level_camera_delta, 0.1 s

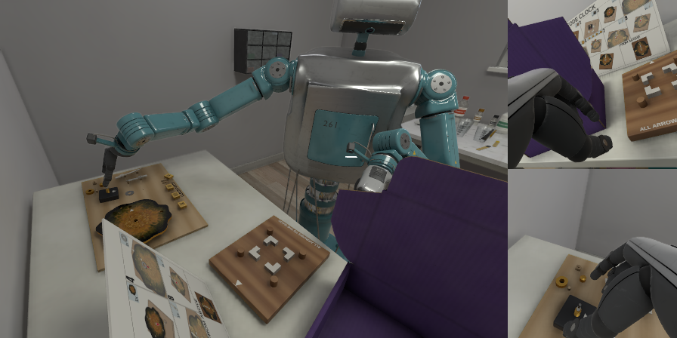R -429 400 615, -39 89 -23, -50 0 87, 44, tips 15 6 125, 15 87 125, 6 43 74. L 251 378 441, -31 93 -18, 38 30 87, 13, tips 15 -27 124, 15 -66 125, 6 -44 74. Base. Camera 1288, 2 50 87, 100 -5 0

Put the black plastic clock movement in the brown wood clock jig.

R497516501500502500501t500500500i500500500m500500500 L500500500500500500501t500500501i499500500m500500500 B500500500
